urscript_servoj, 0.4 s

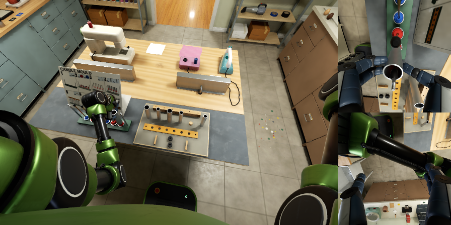R joints 29 79 128 20 115 -14, 234 -342 1587, 0 0 -100, 100 0 0, 126, tips 0 -75 146, 12 74 147, -12 74 147. L joints 30 3 108 19 -80 149, 477 414 1010, -6 0 -100, 100 -5 -6, 25, tips 0 21 129, 12 -21 131, -12 -21 131. Torso joints 779. Base. Head 10 59. Camera 101 12 1769, 51 9 -86, 18 -98 0
servoj([0.5003, 1.3866, 2.2324, 0.3484, 2.0040, -0.2437]) # right
rq_move(0) # right
set_thumb([0.000, -0.075, 0.146]) # right
set_index([0.012, 0.074, 0.147]) # right
set_middle([-0.012, 0.074, 0.147]) # right
servoj([0.5287, 0.0541, 1.8886, 0.3392, -1.3962, 2.6035]) # left
rq_move(205) # left
set_thumb([0.000, 0.021, 0.129]) # left
set_index([0.012, -0.021, 0.131]) # left
set_middle([-0.012, -0.021, 0.131]) # left
set_torso([0.779])
set_base([0.000, 0.000, 0.0000])
set_head([0.1824, 1.0258])

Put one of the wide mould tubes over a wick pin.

servoj([0.5284, 0.0457, 1.8454, 0.3424, -1.3475, 2.5864]) # left
rq_move(235) # left
set_thumb([0.000, 0.013, 0.125]) # left
set_index([0.012, -0.012, 0.127]) # left
set_middle([-0.012, -0.012, 0.127]) # left
set_base([0.000, 0.000, -0.0001])
set_head([0.1814, 1.0256])
